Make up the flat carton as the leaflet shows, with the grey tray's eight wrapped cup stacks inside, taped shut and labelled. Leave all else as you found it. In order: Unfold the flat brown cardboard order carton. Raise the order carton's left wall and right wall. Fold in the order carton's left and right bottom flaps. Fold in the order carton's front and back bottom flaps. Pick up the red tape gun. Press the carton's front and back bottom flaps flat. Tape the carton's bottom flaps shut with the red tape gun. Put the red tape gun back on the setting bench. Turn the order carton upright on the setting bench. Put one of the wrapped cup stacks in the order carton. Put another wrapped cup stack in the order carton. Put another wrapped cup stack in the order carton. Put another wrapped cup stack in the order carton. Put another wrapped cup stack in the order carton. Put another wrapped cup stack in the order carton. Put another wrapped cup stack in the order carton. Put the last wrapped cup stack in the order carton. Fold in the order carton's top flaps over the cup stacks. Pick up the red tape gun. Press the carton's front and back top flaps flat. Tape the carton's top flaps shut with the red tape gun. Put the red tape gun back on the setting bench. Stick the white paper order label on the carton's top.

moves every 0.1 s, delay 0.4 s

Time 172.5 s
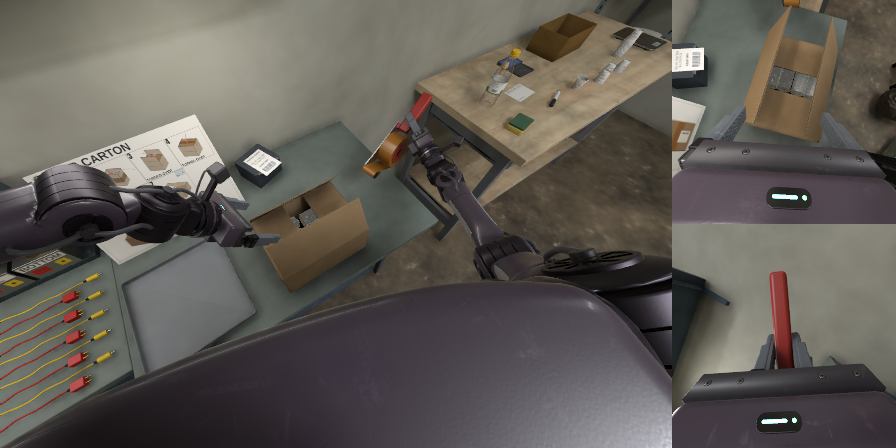C560 R559628422461475589542581541022e580609285 L459619318542581542570500429108e373541243 E483560

B496524477
B498514487
hold
hold
hold
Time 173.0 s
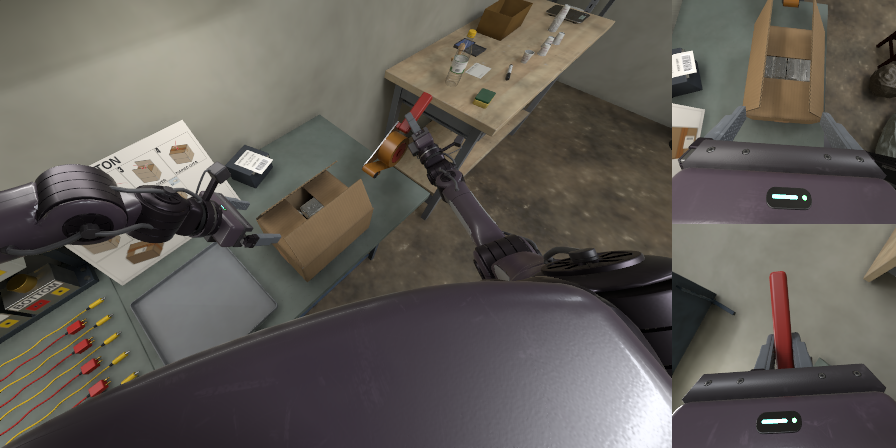C560 R560627422461475589542581541022e582609288 L459619318542580542570500429108e376541243 E483560

hold
hold
hold
hold
hold
